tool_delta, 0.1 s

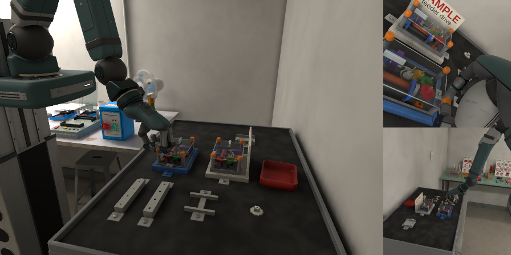R -82 272 561, 5 100 -3, 86 -6 -51, 0, tips 17 35 106, 19 55 107, 6 44 69. Base. Camera 315, 0 33 94, 100 -1 0

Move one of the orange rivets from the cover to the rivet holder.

R500501489500500500500t502515491i503487492m500500497 B500500500
